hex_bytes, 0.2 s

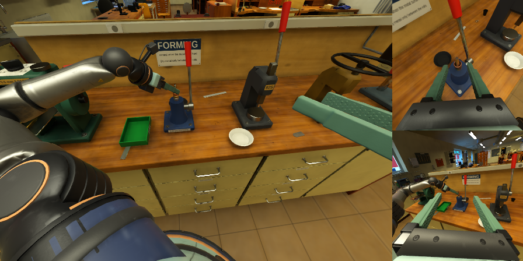R 166 114 161, -52 7 85, 84 24 49, 80. L -98 299 515, 42 68 61, 83 0 -56, 48. Camera 490, 0 72 70, 100 0 0

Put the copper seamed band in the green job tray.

8008008008008008000008117FE8DE80080080085D
